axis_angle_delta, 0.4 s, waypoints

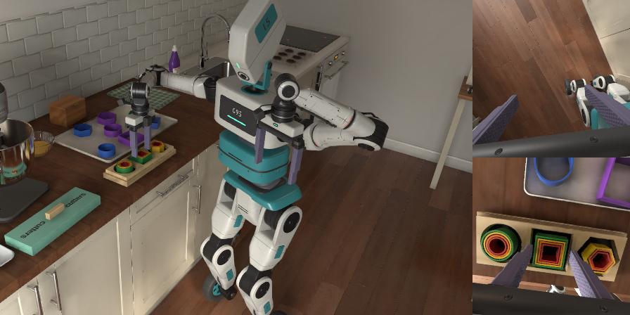R 360 -322 68, 0 0 -100, -94 -34 0, 72. L 320 361 310, 0 0 -100, 0 -100 0, 128. Base. Camera 1234 1130 1017, -61 -62 -50, -74 66 8

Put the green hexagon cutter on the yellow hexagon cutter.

right position: -3.6 -6.9 2.6; rotation: 0.26 0.16 -0.95 1.4
left position: 0.0 0.0 0.0
base: 0.0 0.0 0.0
